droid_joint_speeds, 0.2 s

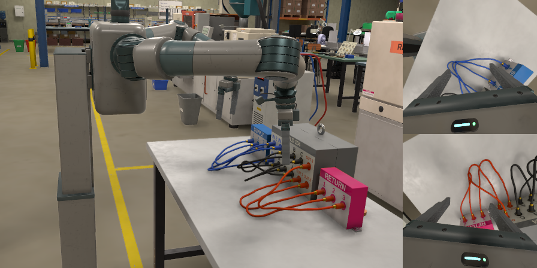R joints 99 48 -113 113 -97 73 -87, 577 -277 1089, 9 -4 -99, 47 88 0, 120. L joints 101 48 -114 107 -87 77 8, 568 300 1093, -6 7 -100, 76 65 0, 120. Torso joints 894. Base. Camera -98 -1466 1544, 29 92 -28, 96 -29 3

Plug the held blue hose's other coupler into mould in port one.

[0.01, 0.12, 0.01, 0.00, 0.05, 0.02, -0.07, 0.06, 0.00, 0.00, 0.00, -0.01, 0.00, 0.00, -0.01, 0.06, 0.000, 0.000, 0.000, 0.00]
